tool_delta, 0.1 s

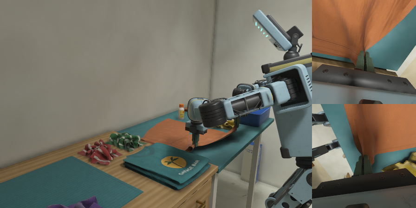R 531 497 1485, 1 100 1, -78 0 63, 3. L 225 526 1240, 0 100 0, 79 0 -62, 4. Base. Camera 1381, 0 24 97, 100 -2 0

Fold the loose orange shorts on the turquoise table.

R500513480500500500497 L500494489500499500496 B500500500
